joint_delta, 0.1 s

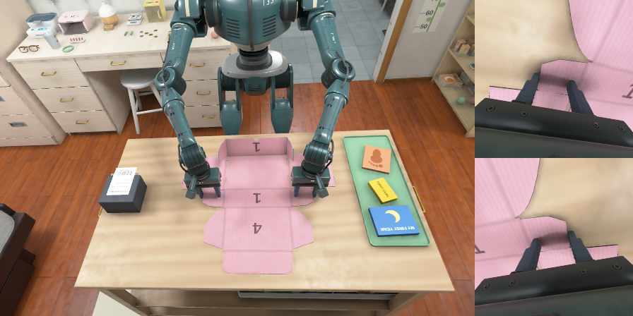R joints 69 12 -74 38 72 -79 23, 613 -157 15, 0 8 -100, 1 -100 -8, 50. L joints 68 13 -72 37 70 -79 22, 615 168 14, 0 -7 -100, 1 -100 7, 51. Torso joints 431. Base. Camera 1147 34 867, -63 -9 -77, -4 100 -9

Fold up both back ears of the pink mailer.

R511507505531500479522499 L510504505527501480520499 B500500500
